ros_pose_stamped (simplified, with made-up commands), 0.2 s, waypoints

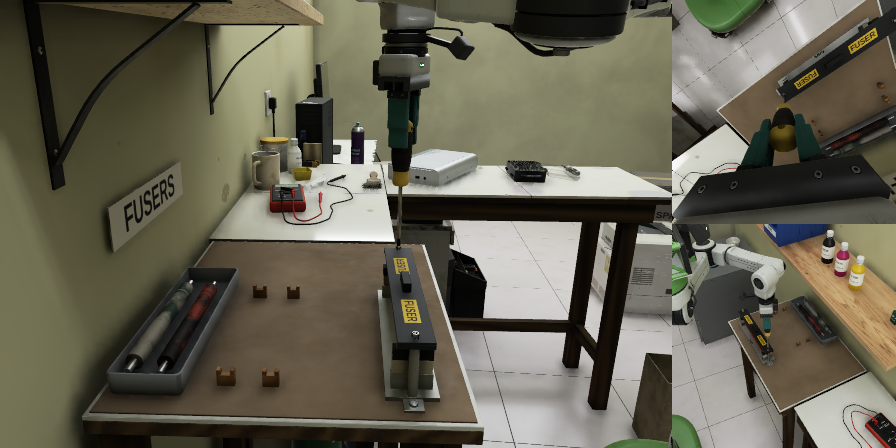R 657 15 262, 0 0 -100, 37 93 0, 31. Base. Camera 698 876 398, 7 -95 -31, -100 -7 0
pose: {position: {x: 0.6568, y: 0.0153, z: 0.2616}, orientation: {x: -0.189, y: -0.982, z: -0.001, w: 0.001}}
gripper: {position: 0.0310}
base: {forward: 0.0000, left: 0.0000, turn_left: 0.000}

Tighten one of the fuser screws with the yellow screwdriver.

pose: {position: {x: 0.6572, y: 0.0158, z: 0.2593}, orientation: {x: -0.428, y: -0.904, z: -0.001, w: 0.001}}
gripper: {position: 0.0215}
base: {forward: 0.0001, left: 0.0001, turn_left: 0.000}
